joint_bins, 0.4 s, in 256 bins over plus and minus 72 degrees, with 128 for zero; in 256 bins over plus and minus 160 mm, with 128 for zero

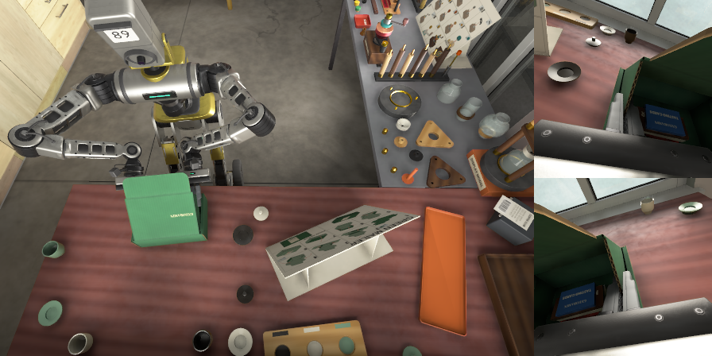R joints 103 34 -123 133 -162 86 -60, 474 -119 104, 90 -1 -44, -4 -100 -5, 3. L joints 105 28 -124 131 21 -87 124, 474 99 104, 90 2 -44, 4 -100 5, 3. Torso joints 303. Base. Camera 876 333 1014, -46 2 -89, 10 99 -3

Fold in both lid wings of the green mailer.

128 128 128 128 128 128 128 46 128 128 128 128 128 128 128 11 128 128 128 128
